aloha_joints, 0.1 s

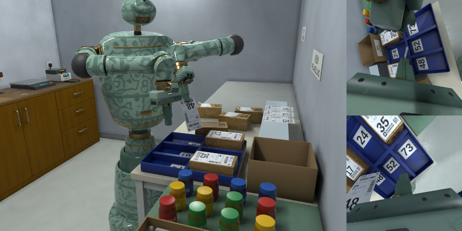R joints 99 14 -89 79 118 -104 -98, 553 -31 162, 9 3 -100, 28 -96 -1, 0. L joints 109 30 -96 125 93 -102 51, 485 74 219, 57 -6 -82, -81 -22 -55, 0. Torso joints 291. Base. Camera 1421 -361 475, -89 36 -30, 38 92 -2
[1.897, 0.531, -1.671, 2.188, 1.617, -1.784, 0.895, 0.00, 1.724, 0.242, -1.561, 1.384, 2.064, -1.824, -1.705, 0.00, 0.291, 0.000, 0.000, 0.000]

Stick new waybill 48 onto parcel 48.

[1.897, 0.531, -1.671, 2.188, 1.617, -1.784, 0.895, 0.00, 1.724, 0.242, -1.561, 1.384, 2.064, -1.824, -1.705, 0.00, 0.291, 0.000, -0.001, 0.005]
